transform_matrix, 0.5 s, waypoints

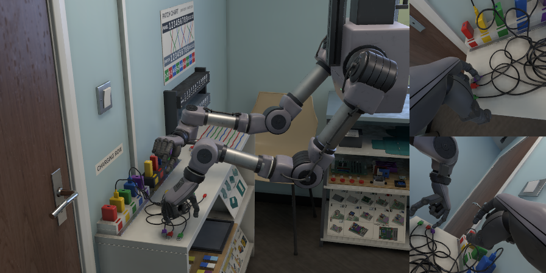R 647 71 141, 27 68 -68, 21 64 74, 8, tips 21 28 125, 22 67 125, 5 34 76, -11 32 67, -26 33 61. L 576 234 43, -14 -5 -99, -95 -29 15, 47, tips 15 -4 123, 24 -89 124, 5 -43 74, -11 -40 66, -27 -38 60. Base. Camera 408 1568 785, 6 -94 -34, -100 -6 -3
right matrix: -0.938 0.212 0.274 0.647 0.345 0.642 0.684 0.071 -0.030 0.736 -0.676 0.141; gripper: 0.008; thumb: 0.021 0.028 0.125; index: 0.022 0.067 0.125; middle: 0.005 0.034 0.076; ring: -0.011 0.032 0.067; little: -0.026 0.033 0.061
left matrix: 0.290 -0.946 -0.144 0.576 -0.957 -0.285 -0.050 0.234 0.006 0.152 -0.988 0.043; gripper: 0.047; thumb: 0.015 -0.004 0.123; index: 0.024 -0.089 0.124; middle: 0.005 -0.043 0.074; ring: -0.011 -0.040 0.066; little: -0.027 -0.038 0.060
base: 0.000 0.000 0.000

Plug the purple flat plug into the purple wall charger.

right matrix: -0.938 0.212 0.273 0.647 0.345 0.640 0.687 0.070 -0.029 0.739 -0.673 0.141; thumb: 0.021 0.027 0.124; middle: 0.005 0.034 0.077; ring: -0.010 0.032 0.068
left matrix: 0.280 -0.949 -0.146 0.577 -0.960 -0.276 -0.050 0.231 0.007 0.154 -0.988 0.024; gripper: 0.046; thumb: 0.015 -0.005 0.123; index: 0.025 -0.089 0.124; middle: 0.005 -0.043 0.073; ring: -0.012 -0.040 0.065; little: -0.027 -0.038 0.059
